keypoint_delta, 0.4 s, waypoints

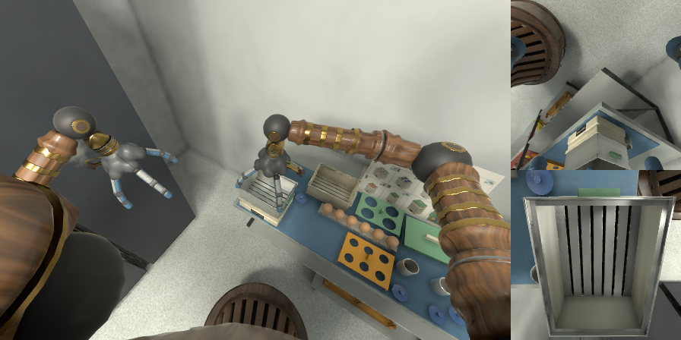R 62 665 451, -1 100 1, -98 -1 -21, 195, tips 0 -131 164, 132 0 165, 0 132 165, -132 0 165. L -377 593 404, 27 96 3, -76 20 62, 195, tips 0 110 179, 110 0 179, 0 -110 179, -110 0 179. Base. Camera 1687, 0 79 61, 100 0 0

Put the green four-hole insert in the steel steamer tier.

R585482490499499499499499499t500517513i480500513m500481512r520500513 L501500499 B500500500
